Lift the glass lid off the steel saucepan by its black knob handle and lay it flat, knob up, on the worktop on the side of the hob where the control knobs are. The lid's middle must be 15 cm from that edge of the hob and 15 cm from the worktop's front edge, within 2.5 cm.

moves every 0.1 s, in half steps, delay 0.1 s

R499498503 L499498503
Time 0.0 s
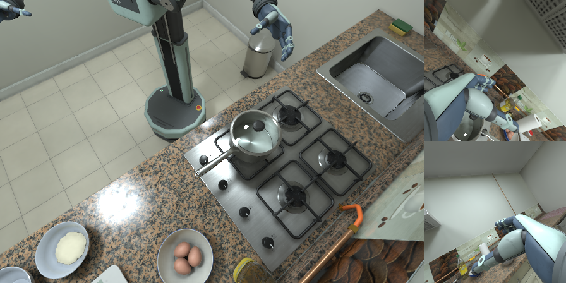C565 R354600397586497450452463420080t513490603i518589604m503590605r489590602e310579493 L540586358459500409412474539081t513510603i518411604m503411605r489410602e487548423

L499500503501502497500t500499500i500501500r500503500
L501502502501504495500t500493502i500504501m500502500r500505500
L502504499502508487500t500499500i500501500r500501500e515502505
R502500503 L501506497502512480500t500497501i500503501m500505500r500502500e525500518
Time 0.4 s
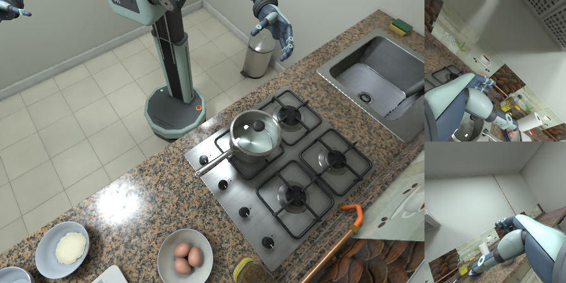C565 R354600397586497450452463420080t513490603i518589604m503590605r489590602e310579493 L540586358457502410412477541081t513507604i518414605m503411605r490414602e488548423

L501508495502516473500t500496500i500505500m500505500r500505500
L501508495504518467500m500505500r500505500
L500512493506518466500t500495500i500505500m500505500r500505500
L499516491506518466500t500498500i500502500m500501500r500504500
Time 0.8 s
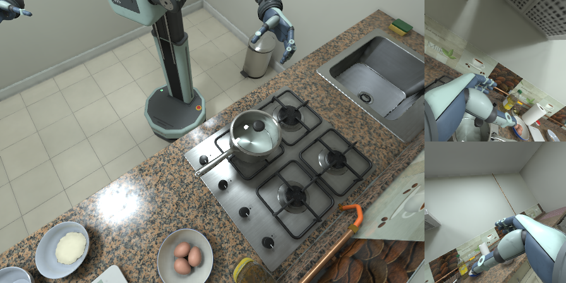C565 R355600398586497450452463420080t513490603i518589604m503590605r489590602e310579493 L540589356449515416414494551072t513503605i518419605m503417605r490418602e494549425

L498518489504518467500t500489501i500507501m500504500r500505500
L499520487504518467500t500499500i500502500m500502500r500501500e529512501
L499524487507520468500t500498500i500503500m500505500r500502500e528512504
L499526487507520468500t500493500i500504500m500503500r500502500
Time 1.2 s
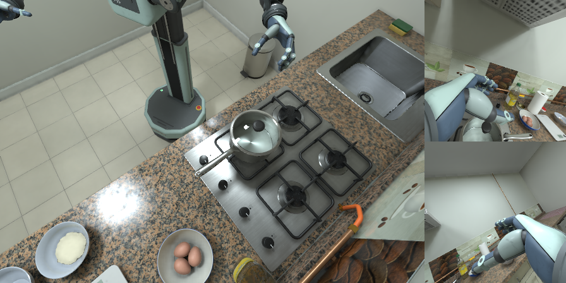C565 R355601397586497450452463420080t513490603i518589604m503590605r489590602e310579493 L540594353443532424423512563062t513497605i518424606m503421605r490422602e500552424

L498526485504518467500t501479499i500512500m500506500
L497528483504518467500t500501499i500499500m500501500
L497528483506518466500
L495528484506518466500
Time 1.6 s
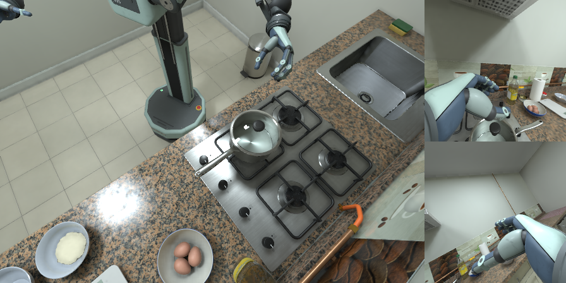C565 R355601397586497450452463420080t513490603i518589604m503590605r489590602e310579493 L539601349443549434438527574050t513489605i518428606m504425605r490424602e504556422

L496528486504518467500
L496528486504520467500e513516490
L496526486506520466500e512512493
L498526485506518466500e506514487
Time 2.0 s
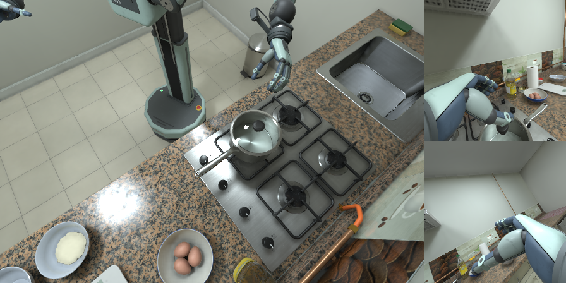C565 R355601397586497450452463420080t513490603i518589604m503590605r489590602e310579493 L539608345449566444458537583060t513496604i518424606m503424605r490424602e507560418

L498528485504518467500e501516478
L496530486504518467500
L496530486506518466500
L496530486506518466500
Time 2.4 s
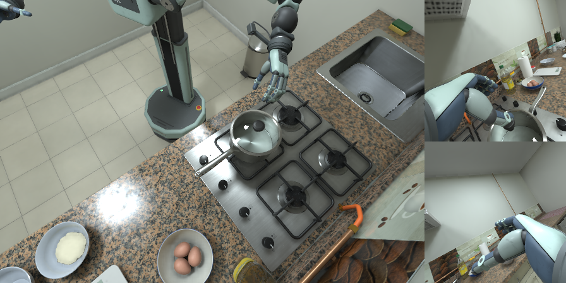C565 R355601397586497450452463420080t513490603i518589604m503590605r489590602e310579493 L539615342461579454480542589060t513497604i518424606m503424605r490424602e508563415

L497528488507518468500
L498530489507518468500e499512487
L500530488504520467500e499510491
L500528488504520467500
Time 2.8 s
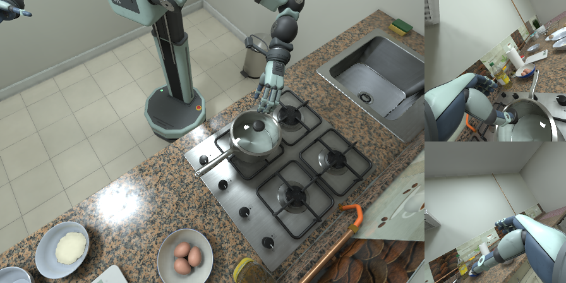C565 R355601397586497450452463420080t513490603i518589604m503590605r489590602e310579493 L539623338476589462503539592060t513497604i518424606m503424605r490424602e507566410

L498528489506518466500e491510482
L498528489506518466500e491506489
L498524492504518467500
L500520496504520467500
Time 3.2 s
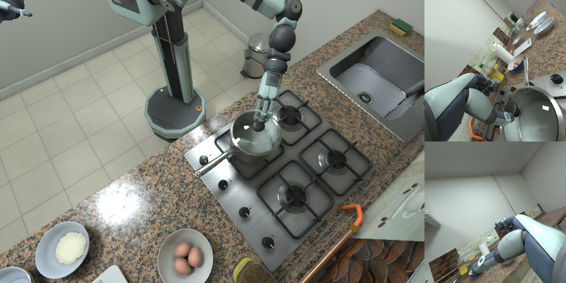C565 R355601397586497450452463420080t513490603i518589604m503590605r489590602e310579493 L540629336492594468522533592060t513497604i518424606m503424605r490424602e506568407

L501518497506518466500
L501516497504518467500
L499514498504516472500e485498490
L500510500504512479500e491496496
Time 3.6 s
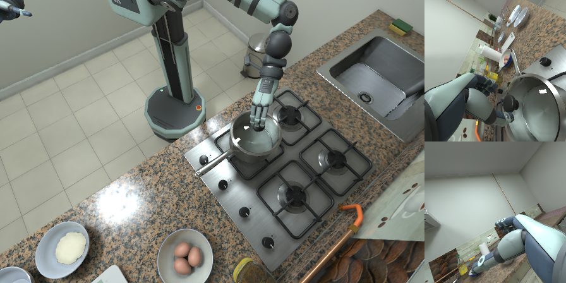C565 R355601397586497450452463420080t513490603i518589604m503590605r489590602e311579493 L541634334514595471544520587060t513497604i518424606m503424605r490424602e502570403

L499506503502508487500
L499504503
L500502500501500497500
hold
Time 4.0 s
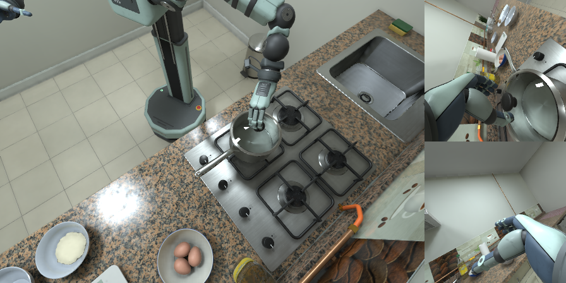C565 R355600398586497450452463420080t513490603i518589604m503590605r489590602e310579493 L541636334520594472550515585060t513497604i518424606m503424605r490424602e501570402

hold
hold
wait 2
L499498505
L497496507
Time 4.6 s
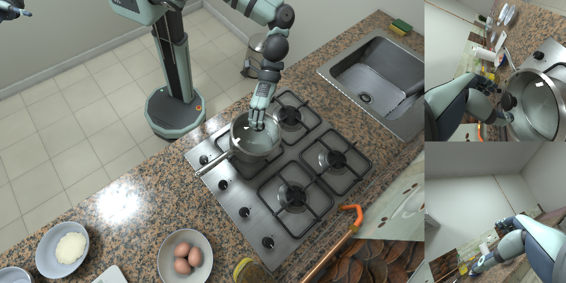C565 R355601398586497450452463420080t513490603i518589604m503590605r489590602e310579493 L541636333521594472550514586060t513497604i518424606m503424605r490424602e500570402

L499494505
hold
hold
hold
L501508497
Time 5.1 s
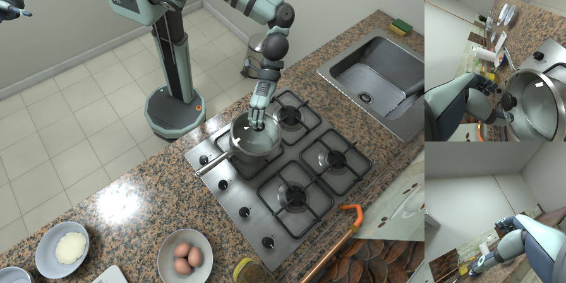C565 R355601397586497450452463420080t513490603i518589604m503590605r489590602e310579493 L541635334521594472550514586060t513497604i518424606m503424605r490424602e500570402

L503518493
L504524491
L505526492t500497500i500501500m500502500r500502500
L504522495t500498500i500499500m500501500r500503500
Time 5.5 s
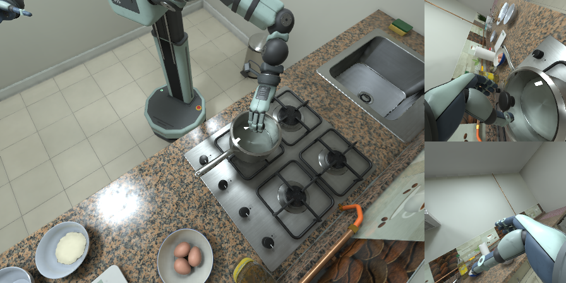C565 R355601397586497450452463420080t513490603i518589604m503590605r489590602e310579493 L542639332521594473550514586060t513497604i518424606m503424605r490424602e501572401

L503516498t500492500i500503500m500502500r500503500
L500508500t500498500i500501500r500501500
Li500503500m500502500r500501500
Lt500502500
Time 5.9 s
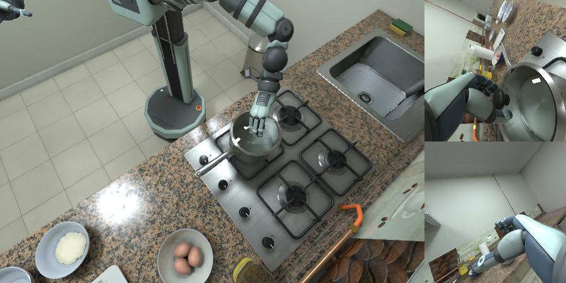C565 R355601397586497450452463420080t513490603i518589604m503590605r489590602e310579493 L542643331520594473550514586053t513491604i518426606m504426605r490427602e503575400

Lt500498500i500501500r500502500
Lt500494500i500503500m500505500r500505500
Li500504500r500505500
Lt500495500i500504500m500505500r500505500
Lt500496500i500504500m500505500r500505500
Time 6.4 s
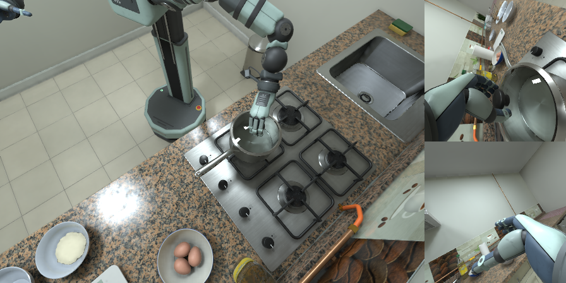C565 R355600397586497450452463420080t513490603i518589604m503590605r489590602e310579493 L542643331521594472550514586046t513488604i517430606m504431605r490431602e503575400

Li500504500m500505500r500505500
Lt500497500i500505500m500505500r500505500
Lt500497500i500505500m500505500r500505500
Lt499500500i500506500m500501500r500505500
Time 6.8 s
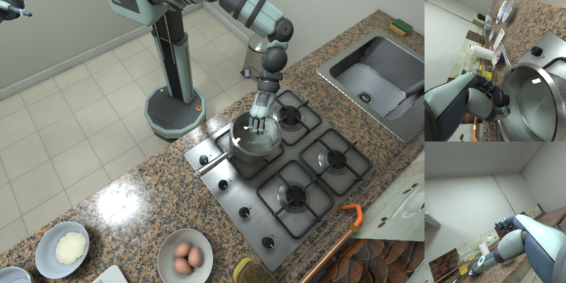C565 R355601397586497450452463420080t513490603i518589604m503590605r489590602e310579493 L542643331521594472550514586037t513485604i517435606m504436605r490437602e503575400

Lt500502500i500506500r500505500
Lt500499500i500501500m500501500
Lt501489499i500504499m500504499
Lt501480496i500508498m500506499
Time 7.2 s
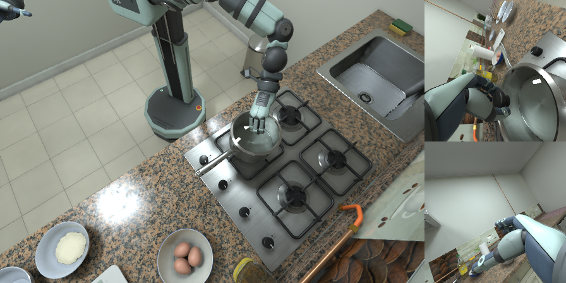C565 R355601397586497450452463420080t513490603i518589604m503590605r489590602e310579493 L542643331521594472550514586035t513486604i517439606m504437605r490443602e503575400

Lt501479495i500510497m500506498
Lt501480495i500512497m500508498
Li499513497m500509498r500502500
hold
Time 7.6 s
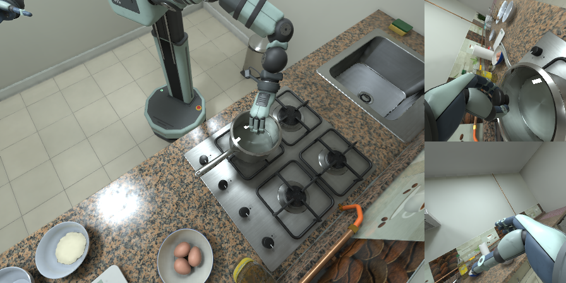C565 R355601397587497450452463420080t513490603i518589604m503590605r489590602e310579493 L542643331521594472550514586030t513481604i518439605m503438605r490444602e503575400

Lt501481495i499513497
Lt501480495
Lt501479494
L499490503i500514497m501509497
L499480503
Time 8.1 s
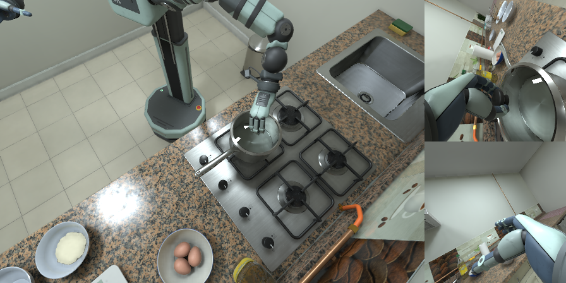C565 R355600397586497450452463420080t513490603i518589604m503590605r489590602e310579493 L542643331521594472550514586029t513481604i518440605m503439606r490446602e503575400

L498468504
L498460504
L493454500
L487452498
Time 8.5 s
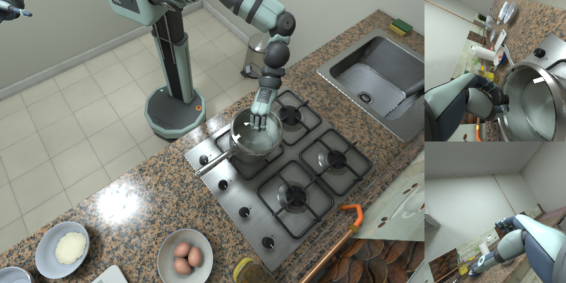C565 R355601397586497450452463420080t513490603i518589604m503590605r489590602e310579493 L542638330521594472550514586029t513481604i519440606m504439606r490446602e502572401

L486460497
L489472497
hold
hold
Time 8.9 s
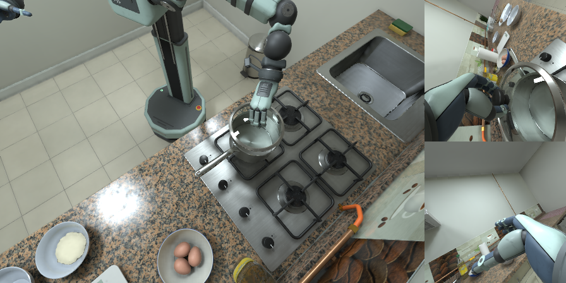C565 R355601397586497450452463420080t513490603i518589604m503590605r489590602e310579493 L540630329521594473550514586029t513481604i519440606m504439606r490446602e500569402

L500498504
hold
L495496503
L487496498498502501500
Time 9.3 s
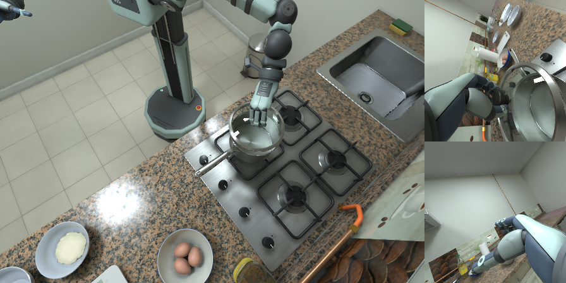C565 R355601397586497450452463420080t513490603i518589604m503590605r489590602e310579493 L540630329521594473550514586029t513481604i519440606m504438606r490446602e500569403

L476496491
L455496480500504500500
L439496471500506500500
L423496464499510498500
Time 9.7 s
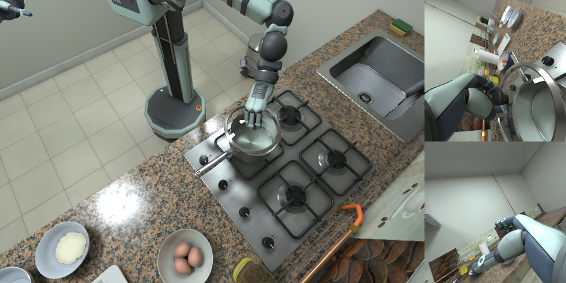C565 R355600398586497450452463420080t513490603i518589604m503590605r489590602e310579493 L535629326520594472551515585029t513481604i519440606m504438606r490446602e497568401

L415494460499512498500
L413494459500512500500
L413494459498512501500
L413494459497514499500
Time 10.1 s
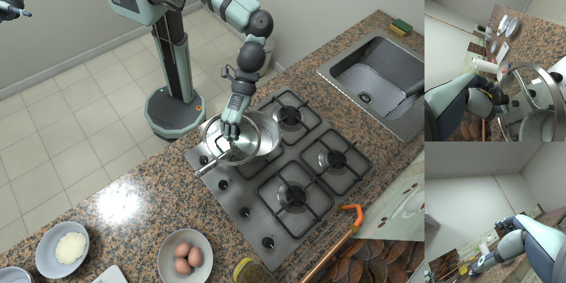C565 R354601397586497450452463420080t513490603i518589604m503590605r489590602e310579493 L517629317518594470558515580029t513481604i519440606m504438606r490446602e487568397

L413494456497514499500
L412494457498514501500
L412496457500514500500
L413496456499514498500
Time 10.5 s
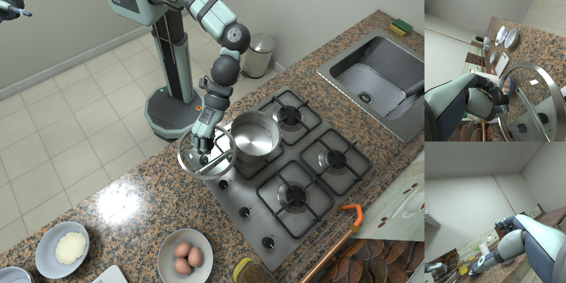C565 R355601397586497450452463420080t513490603i518589604m503590605r489590602e310579493 L498628306514593467566516574029t513481604i519440606m504438606r490446602e480570394

L414494458497514499500
L414496458498512501500
L413500459498514501500
L417514459498514501500
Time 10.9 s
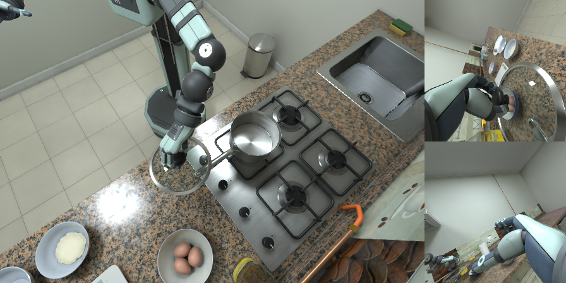C565 R355601397586497450452463420080t513490603i518589604m503590605r489590602e310579493 L478628296512593466573515566029t513481604i519440606m504438606r490446602e476576389

L421530461498514501500
L435552469497512499500t502480494i498514496
L452572478497512499500
R500498504 L471586490498510501500
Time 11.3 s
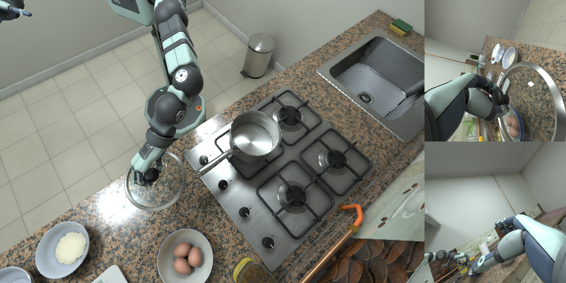C565 R354601397586497450452463420080t513490603i518589604m503590605r489590602e310579493 L461635286508593464579516559029t513481604i518440606m504439606r490446602e477592383

L490590499498506501500
L496590505
L498588508499504498500
L498580508
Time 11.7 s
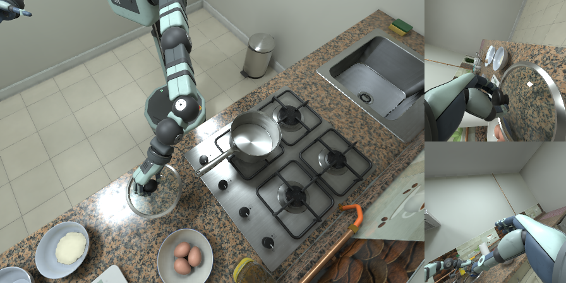C565 R355600397586497450452463420080t513490603i518589604m503590605r489590602e310579493 L458655284506593463582516554029t514481604i517440605m503439605r490446602e478608380

L500568507
L500552507
L500538507
L498528508
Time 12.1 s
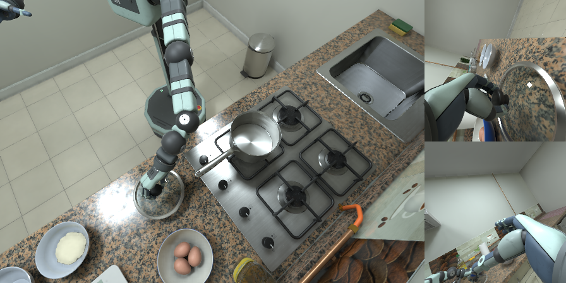C565 R355600397586497450452463420080t513490603i518589604m503590605r489590602e310579493 L457671284506593463583516553029t514481604i517440605m503439605r490446602e479619380

L497520507
L497516507
L500512507
hold
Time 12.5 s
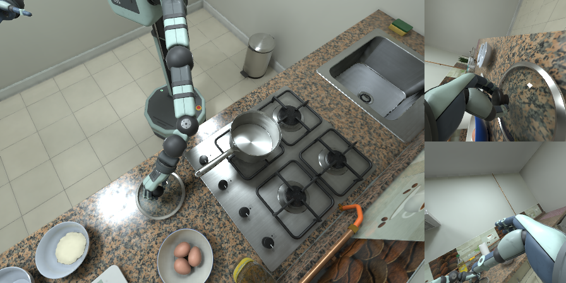C565 R355600398586497450452463420080t513490603i518589604m503590605r489590602e310579493 L457677284506593463583516553029t514481604i517440605m503439605r490446602e479623381

L500508507
hold
hold
Lt501485497i500510498m501507498
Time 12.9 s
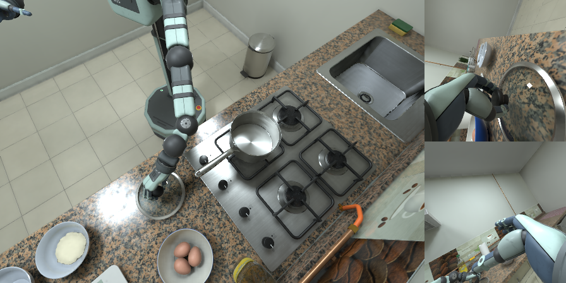C565 R354600398586496450452463420080t513490603i518589604m503590605r489590602e310579493 L457677284507593463583516554030t513481603i517439605m503438605r490446602e478624381

Lt500495499i500504499m500503499
Lt500501500i500499500m500499500
Lr500499500
Lt500501500m500499500r500498500
Lt501502500i500499500r500498500
Lt501503501i500497500m500497500r500496500
Lt501508501i500493500m500494500r500491500
Lt501513501i500491500m500492500r500487500
Lt502513501r500489500
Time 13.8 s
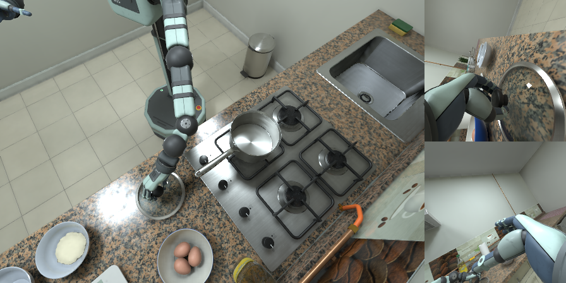C565 R354600398586496450452463420080t513490603i518589604m503590605r489590602e310579493 L457677284507593463583516553038t512484604i517435606m503434606r490440602e478624381

Lt502511501i500497500m500497500r500492500
Lt502506500
Lt502505500i500498500m500498500r500496500
L500490507i500497500r500497500e499490498
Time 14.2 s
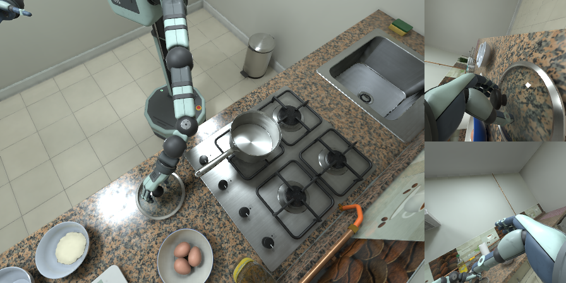C565 R354600398586497450452463420080t513490603i518589604m503590605r489590602e310579493 L457678284507593463583515553058t512498605i517428606m503428606r490428602e478624381

L498476508t502504500i500495500m500496500r500496500e497466495
L497458511t500500499r500497500e491438493
L498442515t499497500e485418495
L500428528t499496500e479392501
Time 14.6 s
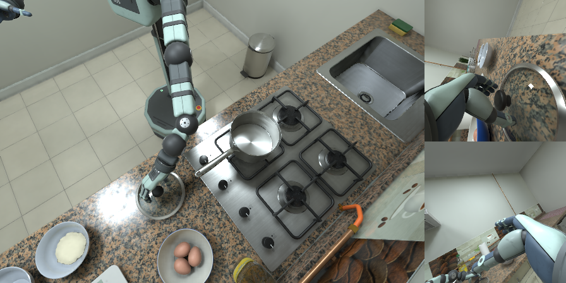C565 R355600397586497450452463420080t513490603i518589604m503590605r489590602e310579493 L457674284506593463583516553065t514502604i517424606m503424606r490424602e478617380

L503422540e481382511
L506424545e484396521
L505432544e486418523
L503452533
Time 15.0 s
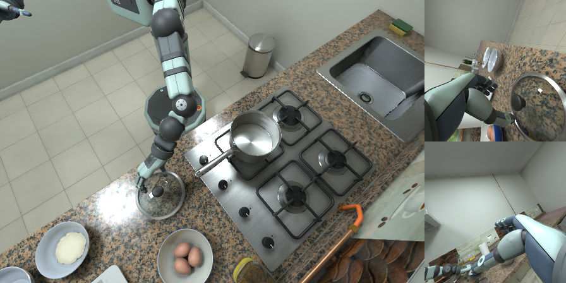C565 R354600398587496450452463420080t513490603i518589604m503590605r489590602e311579493 L458658291506593463583516553062t513498604i517423606m503424606r490423602e474592383

L501470521
L500486512
hold
hold
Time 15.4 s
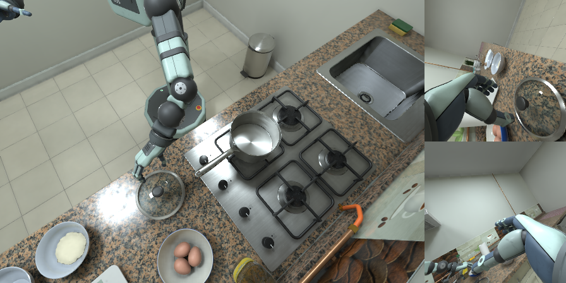C565 R354600398587497450452463420080t513490603i518589604m503590605r489590602e311579493 L458651296506593463583516553062t513498604i517423606m503424606r490423602e472583386

hold
hold
hold
hold
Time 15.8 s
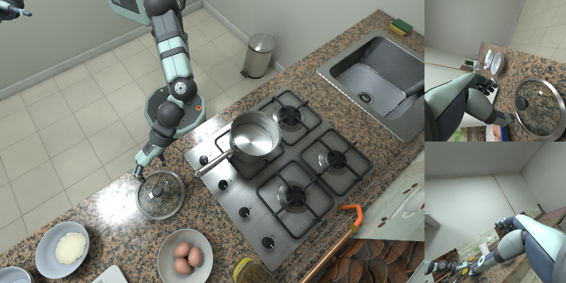C565 R355600398587497450452463420080t513490603i518589604m503590605r489590602e311579493 L458651296506593463583516553062t513498604i517423606m503424606r490423602e472582386

hold
hold
hold
hold
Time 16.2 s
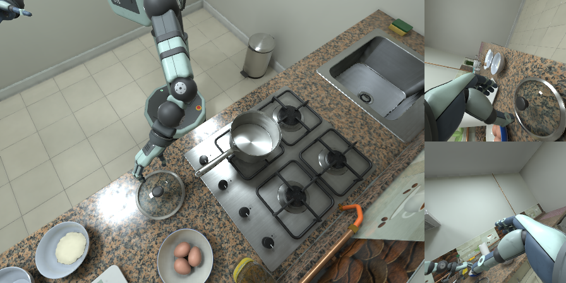C565 R354600398586497450452463420080t513490603i518589604m503590605r489590602e311579493 L458651296506593463583516553062t513498604i517423606m503424606r490423602e472583386

done
